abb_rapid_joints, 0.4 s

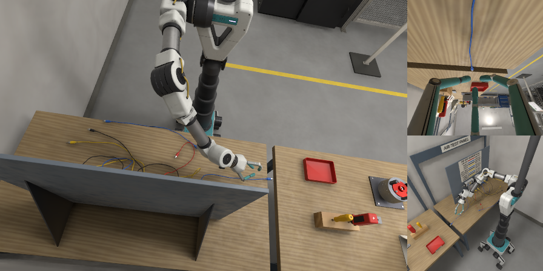R joints 93 -3 -146 77 35 23 -5, 530 269 915, -11 73 -68, -90 21 37, 26, tips 0 -19 199, 17 10 199, -17 10 199. Torso joints 465. Base. Camera 911 -93 1964, -45 7 -89, -10 99 13
MoveAbsJ [93.4,-2.7,-146.3,76.8,34.6,23.4,-5.2], vmax, fine, tool0;
g_MoveTo 25.9;
Set_thumb [0.0,-18.9,199.2];
Set_index [16.8,10.0,199.4];
Set_middle [-17.0,9.7,199.4];
Set_torso [465.4];
Set_base [0.0,0.0,0.0];

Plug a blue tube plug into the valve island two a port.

MoveAbsJ [93.5,-0.8,-145.7,78.1,34.1,23.3,-6.3], vmax, fine, tool0;
g_MoveTo 25.6;
Set_thumb [0.0,-19.2,199.2];
Set_index [16.8,9.6,199.2];
Set_middle [-16.8,9.6,199.3];
Set_base [2.5,87.9,-0.1];
